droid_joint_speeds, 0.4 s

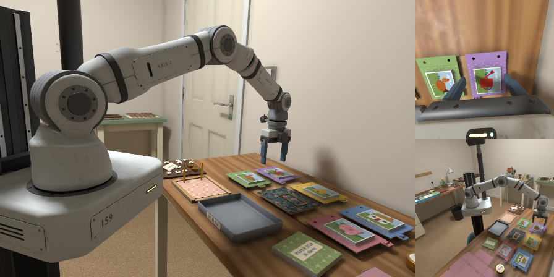R joints -61 64 57 0 59 103, 407 623 72, 0 0 -100, 68 74 0, 88. Torso joints 541. Base. Camera 477 -403 363, -31 93 -22, 94 32 4

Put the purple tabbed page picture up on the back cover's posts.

[0.00, 0.17, -0.10, 0.00, -0.07, 0.00, 0.20, 0.000, 0.000, 0.000, 0.000]
